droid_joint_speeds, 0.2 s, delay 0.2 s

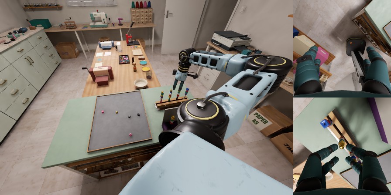R joints 73 118 -86 97 -82 77 55, 244 -626 158, 3 1 -100, -22 97 0, 18, tips 19 -17 131, 19 17 131, -19 16 131, -19 -17 131. L joints 123 70 -96 109 -71 110 -49, 402 318 359, 0 0 -100, 0 -100 0, 112, tips 19 66 131, 19 -66 131, -19 -66 131, -19 66 131. Torso joints 738. Base. Head -54 46. Camera 99 -66 619, 40 -57 -72, -81 -58 0

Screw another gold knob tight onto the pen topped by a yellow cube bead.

[0.15, 0.09, -0.08, 0.11, -0.06, 0.13, -2.14, 0.84, 0.000, 0.000, 0.000, 0.000, 0.000, 0.000, 0.000, 0.000, 0.000, 0.000, 0.000, 0.000, 0.01, -0.01, 0.00, -0.01, 0.01, 0.01, 0.00, 0.00, 0.000, 0.000, 0.000, 0.000, 0.000, 0.000, 0.000, 0.000, 0.000, 0.000, 0.000, 0.000, -0.004, 0.000, 0.000, 0.00, 0.00, 0.00]
